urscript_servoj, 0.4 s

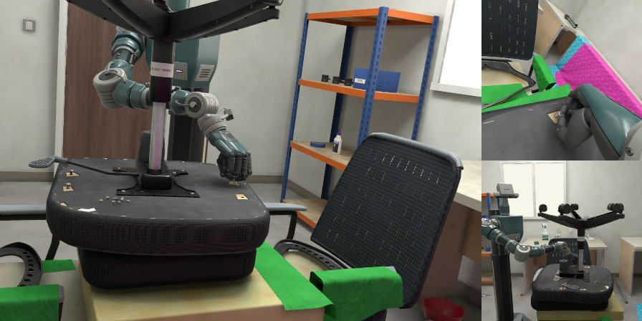R joints 59 -20 -86 67 52 -50 8, 379 409 821, 2 8 -100, 17 98 9, 0, tips 16 35 106, 19 52 108, 7 45 75, -10 41 66, -22 40 59. Torso joints 672. Camera 1526 889 1144, -91 -37 -21, -40 91 11
servoj([1.0257, -0.3475, -1.5088, 1.1725, 0.9061, -0.8655, 0.1310])
rq_move(255)
set_thumb([0.016, 0.035, 0.106])
set_index([0.019, 0.052, 0.108])
set_middle([0.007, 0.045, 0.075])
set_ring([-0.010, 0.041, 0.066])
set_little([-0.022, 0.040, 0.059])
set_torso([0.672])

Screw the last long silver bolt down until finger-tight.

servoj([1.0244, -0.3482, -1.5101, 1.1720, 0.9054, -0.8636, 0.1309])
rq_move(241)
set_thumb([0.017, 0.031, 0.106])
set_index([0.021, 0.058, 0.108])
set_ring([-0.010, 0.041, 0.067])
set_little([-0.021, 0.040, 0.059])
